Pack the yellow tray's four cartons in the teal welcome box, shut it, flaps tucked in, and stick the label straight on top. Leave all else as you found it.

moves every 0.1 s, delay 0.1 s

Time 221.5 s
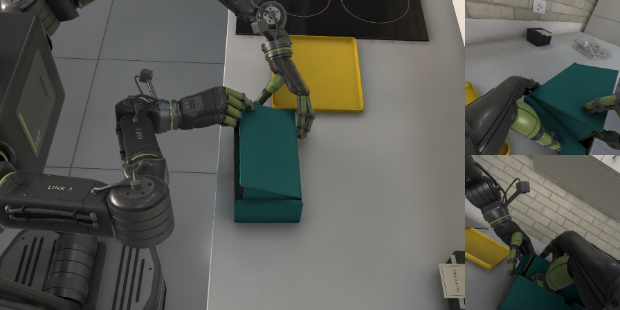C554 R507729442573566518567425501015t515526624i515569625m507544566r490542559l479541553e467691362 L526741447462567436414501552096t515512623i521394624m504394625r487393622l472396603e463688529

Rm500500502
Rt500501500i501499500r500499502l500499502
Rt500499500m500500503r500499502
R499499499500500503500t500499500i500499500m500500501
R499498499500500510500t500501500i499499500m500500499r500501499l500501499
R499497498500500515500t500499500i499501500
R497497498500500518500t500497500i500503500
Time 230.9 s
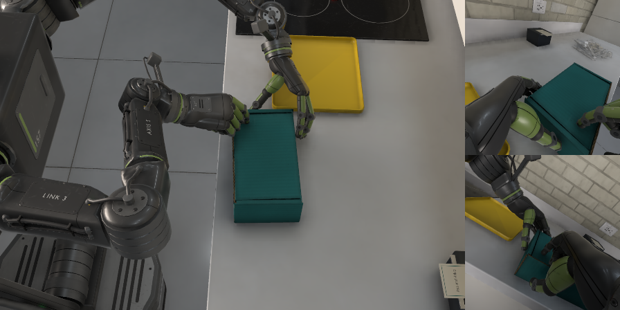C554 R502737442537591517592462501033t515514624i515580625m507544574r490540566l479539560e466691358 L526741447462567436414501552096t515512623i521394624m504394625r487393622l472396603e463688529

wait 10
Ri501494499
hold
hold
R498499499 L499498500
R497486499i500493500e498490499 L501494506
R498472498t500506500i500491500e495481497 L503490513
R504464491500501498500t500512500i500489500e492480490 L504487517
R511467482500501496500t500511500i500494501e490486481 L504487518
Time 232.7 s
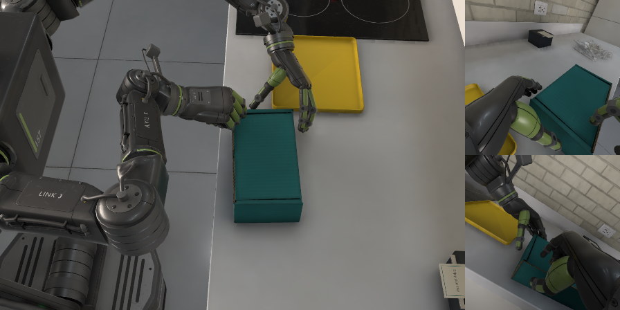C554 R502728440538591517592462501022t515520624i516570625m507544574r490540566l479539560e464684356 L527738452462567436414501552096t515512623i521394624m504394625r487393622l472396603e461687531

R521477471501501494500t500505500e488495472 L503484516500501496500
R528488463501502493500t500503500i500498500e487504467 L501483513501501492500
R531494459500502492500i500496499e486508467 L498484509502501488500
R531494459500502492500t500506498i500492498m500500498r500500498l500500498e485509469 L495485505502501485500
R531494459500502492500t500502500i500498500m499500500r499500500l500499500e485510472 L493485502502501483500
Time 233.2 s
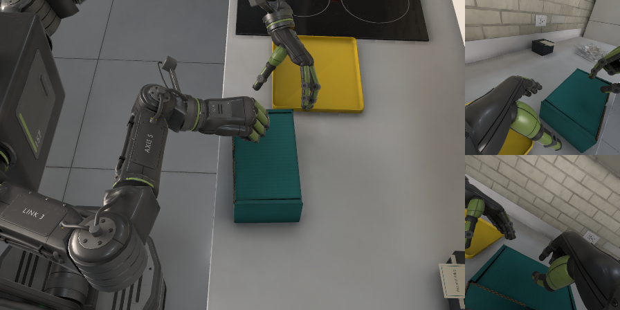C554 R517721421549585516587450498011t515528624i516563625m507544573r491540566l479539559e456685339 L528730458474574438416515553096t515512623i521394624m504394625r487393622l472396603e456684537

R531494460500502491500t500505499i500496499m500500499r500500499l500500499e485509474 L493486501502501483500
R531494460500502491500t500499500i500501500m500500501r500500501l500500501 L494487501502502483500
R531494460500502492500t499498501i499503501m500500501 L494488501502502483500
R531494460500502492500 L493488501502501484500
R531494460500502492500 L493487501502501484500
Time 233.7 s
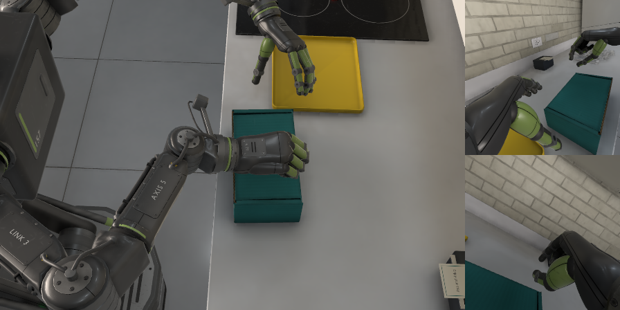C554 R535717399562577514578438495011t515528625i515564625m506544574r490540566l479539560e449691327 L526724460497581441426538556096t515512623i521394624m504394625r487393622l472396603e449683544

R531494460500502492500i500501500e492509490 L493487501502501483500
R531494460501503491500e493509491 L493488501502501483500
R531494461501503491500e496511494 L493488502502502484500
R531494461500502492500e497510496 L494488502503502484500
R531494461500502492500e498512497 L494489501503501484500
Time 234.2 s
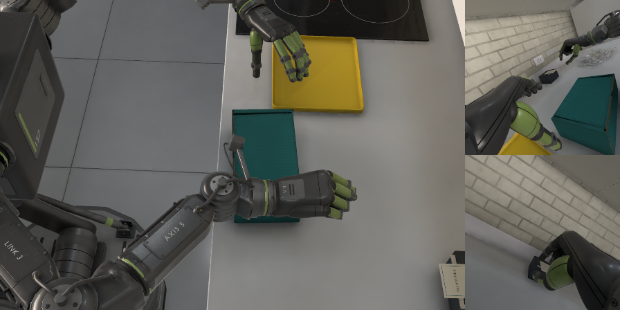C554 R553714377574567511568427492012t515528625i515565625m506544574r490540566l479539560e445696322 L524718461522581445443556560096t515512623i521394624m504394625r487393622l472396603e443685550

R529494462500502492500e502514500 L493488501502501484500
R524495468500502493500e502511501 L494490501501501487500
R518497477500501495500 L496494501501501490500
R509497488500501497500 L498496501
hold
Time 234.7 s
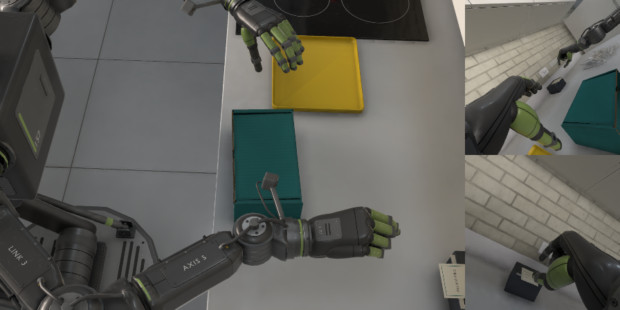C554 R566712362580559509560420490012t515528625i515565625m506544574r490540566l479539560e446701323 L523714461538576447456565562096t515512623i521394624m504394625r487393622l472396603e440688554

R499498500 L498498500
hold
hold
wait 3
B501499500
B507493500
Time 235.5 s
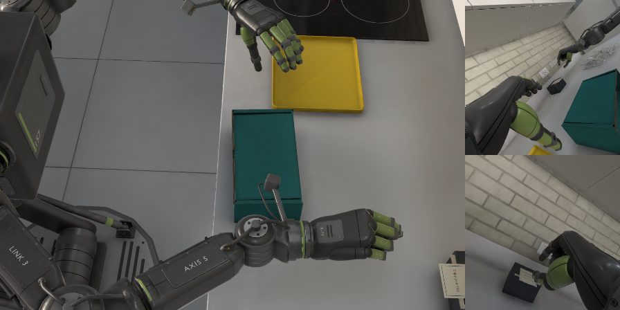C554 R566712362581559509559420490012t515528625i515565625m506544574r490540566l479539560e446701323 L523713461538576446456565562096t515512623i521394624m504394625r487393622l472396603e440688553

B518484500
B528475500
B531472500
R503503496 B527476500
L498498501500500499500 B515486500
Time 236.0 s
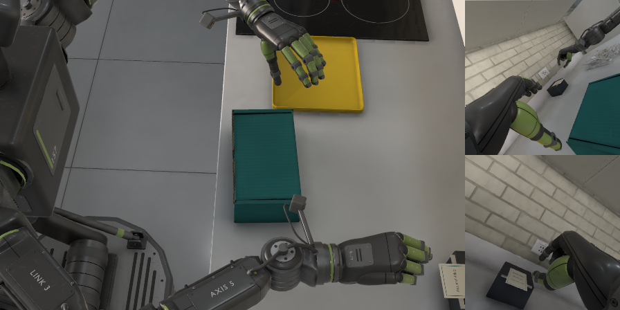C554 R579713348580559509560421489012t515528625i515565625m506544574r490540566l479539560e459701310 L536714447537576447456565562096t515512623i521394624m504394625r487393622l472396603e453688541

hold
L491495508
hold
hold
hold
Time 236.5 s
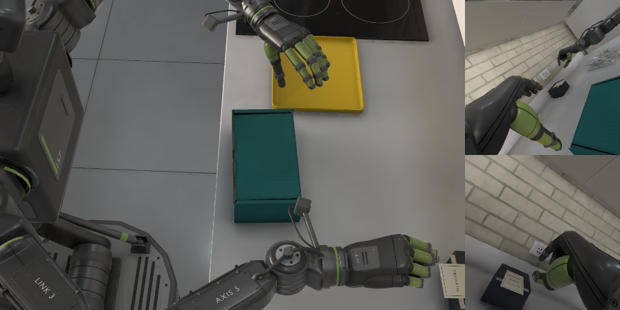C554 R578711350581558509559420490012t515528625i515565625m506544574r490540566l479539560e459701309 L535713449539575446457566561096t515512623i521394624m504394625r487393622l472396603e453689540

hold
hold
hold
hold
hold
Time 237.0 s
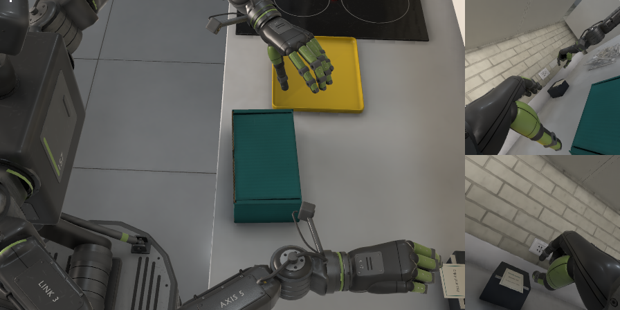C554 R579712349581558509559420490012t515528625i515565625m506544574r490540566l479539560e459701309 L536713448538575447457566562096t515512623i521394624m504394625r487393622l472396603e453689540

hold
hold
hold
hold
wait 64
R503514503502498500500
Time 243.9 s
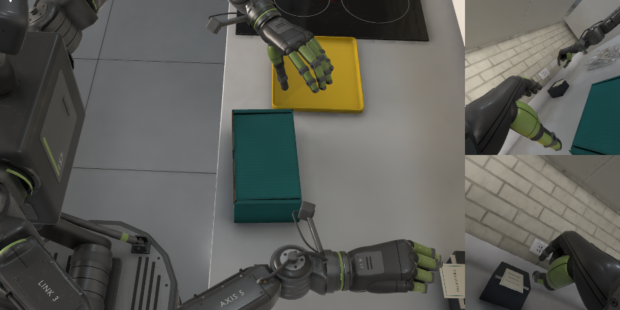C554 R579712349581559509559420490012t515528625i515565625m506544574r490540566l479539560e460701309 L536713448538575447457566562096t515512623i521394624m504394625r487393622l472396603e453689540

R507529506503496500500
R509539508504495500500
R511538508504495499500t501502500i500499500e508534513
R513531506503496499500e508528515
R514522504503497499500
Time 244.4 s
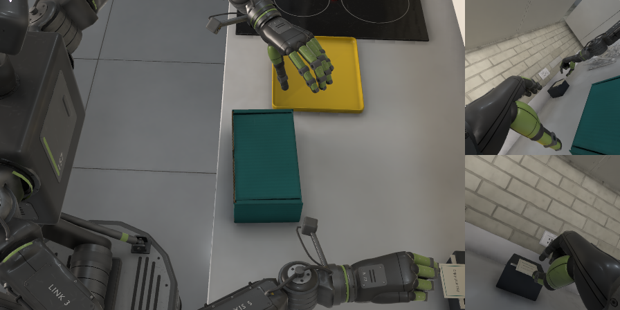C554 R584729353580557518560420490011t515529625i515565626m506544574r490540566l479539560e463716315 L536713448538575447457566562096t515512623i521394624m504394625r487393622l472396603e453689540

R515513501
R516507500
R517503499500500500500
R516503499
R509501499
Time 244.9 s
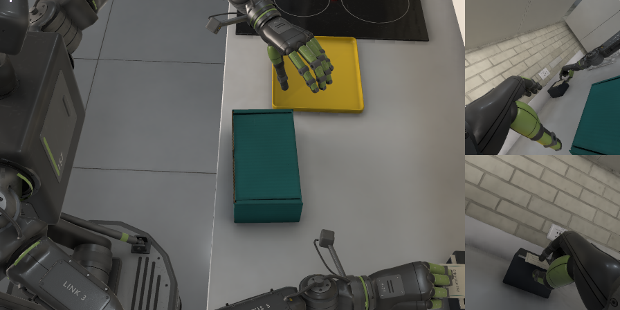C554 R594735353580557521560420490010t515530625i515564626m506544574r490540566l479539560e469724325 L536713448538575447457566562096t515512623i521394624m504394625r487393622l472396603e453689540

hold
hold
Rt500506500i501495500
hold
Rt499506500i500494500
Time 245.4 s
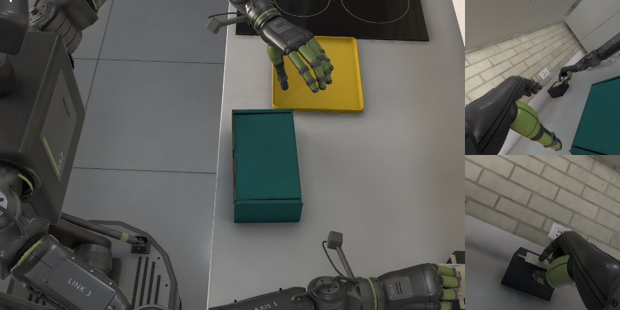C554 R595735353580557521559420490005t515533625i516562626m506544574r490540566l479539560e470724326 L536713448538575447457566562096t515512623i521394624m504394625r487393622l472396603e453689540

Rt500506500i500495500
Rt500506500i500495500
Rt500506500i500498500
Rt500506498i501494498
Rt501510495i502488495m500500497r500500497l500500497
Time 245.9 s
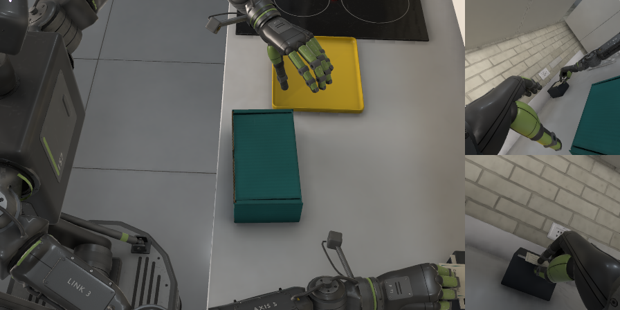C554 R595735353580557521559420490000t515539626i516558626m506544574r490540566l479539560e469724326 L536713448538575446457566562096t515512623i521394624m504394625r487393622l472396603e453689540

Rt501513494i503483493l501500497
R499500500m500500497r500500497
Rt501510496i503486494m500500497r500500497l501501498
Rm500500497l501500498
Ri502486495m500500497r500500497l500500498
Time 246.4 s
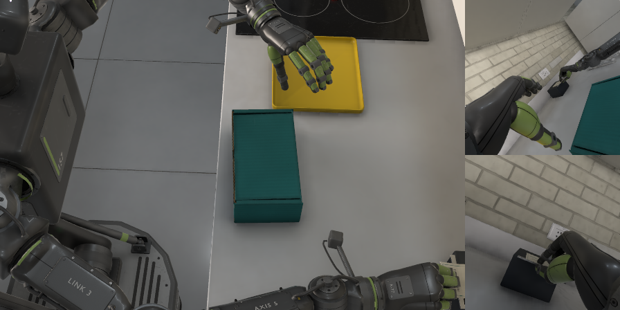C554 R596734353580556521559420489000t516543623i517555625m506544570r490540562l479540556e470724326 L536713448538575446457566562096t515512623i521394624m504394625r487393622l472396603e453689540

Rt500509497m500500497r500500497l500500498
Rm500500497l500500498
Rm500500497r500501497l500501498
hold
Rm500501498l500501499
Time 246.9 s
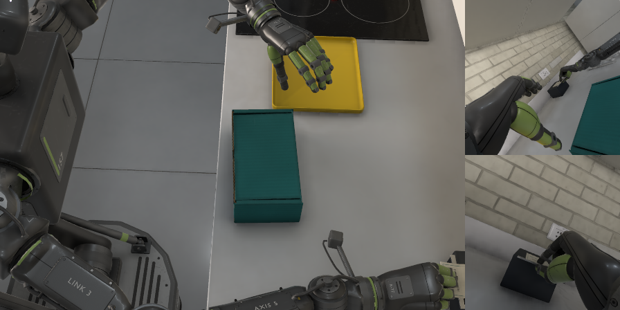C554 R595734353580556521559420489000t515543623i516555625m506544565r491541558l479540553e470724326 L536713448538575446457566562096t515512623i521394624m504394625r487393622l472396603e453689540

Rm500501498r499501499l500501499
hold
hold
Ri503486494r500502499
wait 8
R499497501t500508497i501485494
R500492500
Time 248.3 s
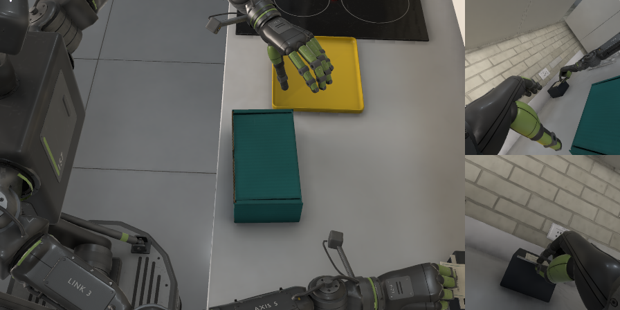C554 R595734353580556521559420489000t516543623i517555625m506545563r490543556l478541551e470724326 L536713448538575447457566562096t515512623i521394624m504394625r487393622l472396603e453689540

R502487500
R504483500
R506480500
R508476500t501505499i502492497
R507470500t500501500i501495499
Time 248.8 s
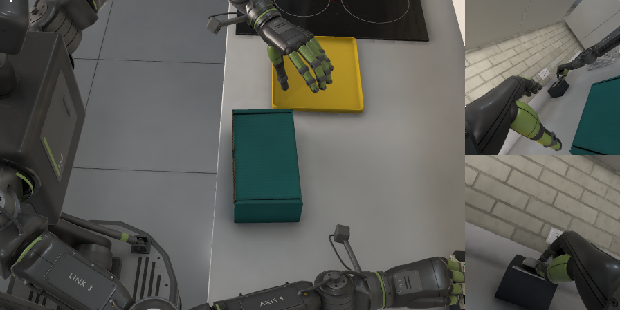C554 R598727353580557521559420490000t516543623i517553625m506545563r490543556l478541551e473717328 L536713448538575447457566562096t515512623i521394624m504394625r487393622l472396603e453689540

R502464500i501495498m500500501r500499501
R492461506500500499500m500499502l500500501
R482466513t500503499r500499502e493464486 Le502501499
R471481521499499498500e488474481
R463495527499499497500
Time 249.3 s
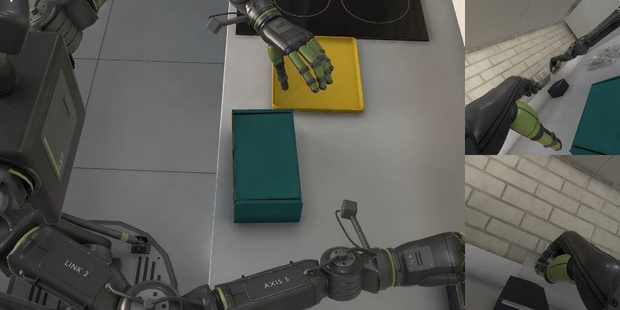C554 R595709357580556521558419490000t516541624i517553624m506544565r490542557l478541552e470700322 L536713448538575446457566562096t515512623i521394624m504394625r487393622l472396603e453689540

R460502530500499497500t501505498i501494498r500501499
R460501530501499497500t501507497i501492497m500501499l501500499
R460501531500498497500t501508497i501491497e491499489
R459501532500498497500t501509497i502490496m500501499l500500499
R459501531500499497500t501511496i502489495m500500499r499500499
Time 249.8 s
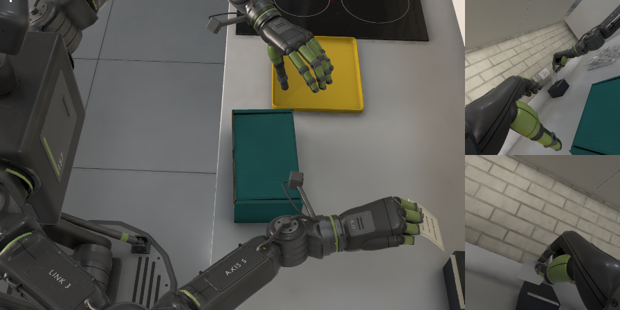C554 R574711373583551523554416491000t516541624i517552625m507545564r490543557l479541551e464699314 L536713448538575446457566562096t515512623i521394624m504394625r487393622l472396603e453689540

R460502531500499498500e499502499
R460501531500499497500e501501501
R460501532500499497500e503503503
R460501531501499497500e505505505
R460502531500498497500e507507508
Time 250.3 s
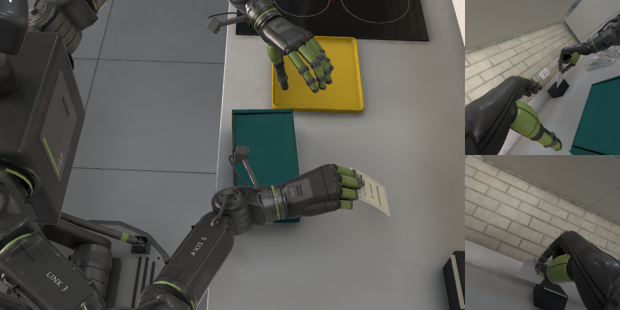C554 R552712391585547524550414492000t516542624i517552624m507545563r489543556l478541551e464701314 L536713448538575446457566562096t515512623i521394624m504394625r487393622l472396603e453689540

R460500531500498497500e510506513
R460502531500499497500e513506517
R460501531500499497500e515507520
R460503531500499497500e516507524
R460502530501499497500
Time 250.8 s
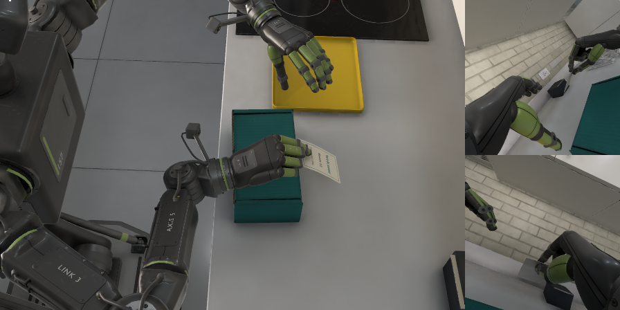C554 R531714408587543525546411493000t515542624i517552624m507545563r489543556l478541551e471704324 L536713448538575446457566562096t515512623i521394624m504394625r487393622l472396603e453689540

R461501529500499498500
R467501524500499498500e514507528
R475501518t501509497i501491497
R486500509500500499500t501504499i501495499
Rt501503499i501497499
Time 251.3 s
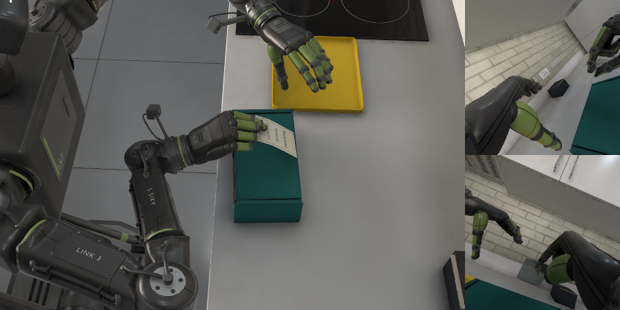C554 R514715421588540527543410494000t515542624i517552625m507545563r489543556l478541551e478708337 L536713448538575446457566562096t515512623i521394624m504394625r487393622l472396603e453689540

Rm500500501r500500501l501500501
Rm500500502
hold
hold
hold
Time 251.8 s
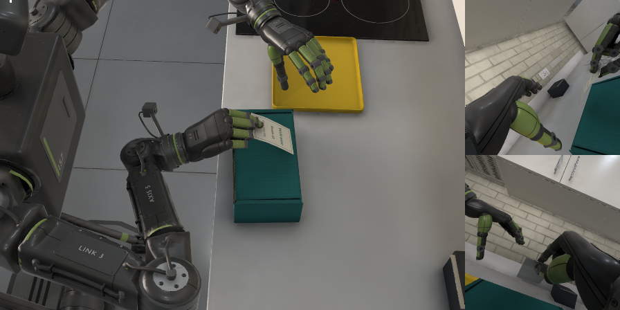C554 R514715421588539526542410494000t516541624i517553625m507545565r490543557l478541552e478708337 L536713448538575446457566562096t515512623i521394624m504394625r487393622l472396603e453689540

hold
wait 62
R498507499 L498499489
R497515499 L498500478
R497518498 L498500472
R496517498e500508502 L498500470
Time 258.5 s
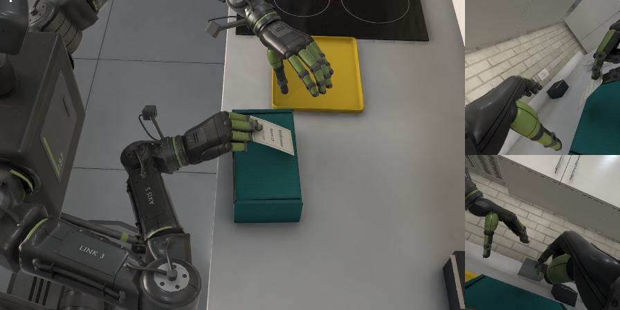C554 R513719421588539526542410494000t516541624i517553625m507545565r490543557l478541552e477712337 L536714442538575446457566562096t515512623i521394624m504394625r487393622l472396603e457686537

R494515499 L498499470
R492512500 L497500470
R492511500 L497501471
R493510499 L497501472
R494508499 L497502476
